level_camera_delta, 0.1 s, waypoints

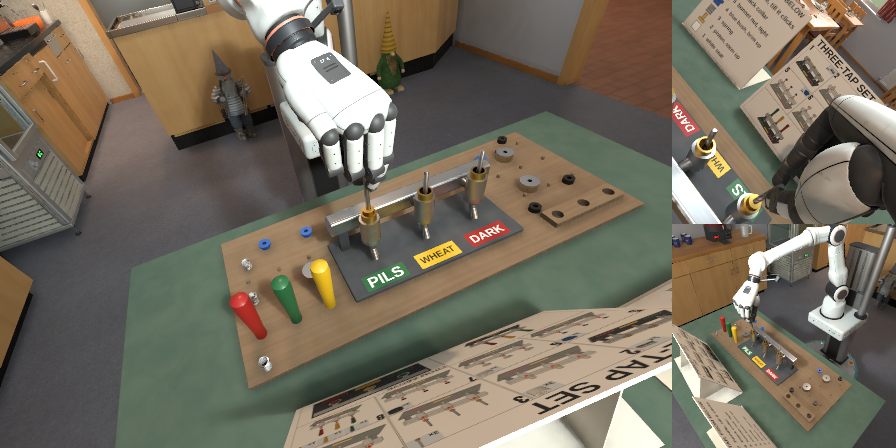R -1 303 399, 2 100 -2, 67 -2 -74, 0, tips 22 54 177, 23 79 178, 9 62 95, -15 59 84, -31 58 76. Base. Camera 518, -10 70 71, 99 14 0

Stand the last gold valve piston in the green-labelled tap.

R500508500499500499500t501507498i501495498m500500501r500500500l501499500 B500501500
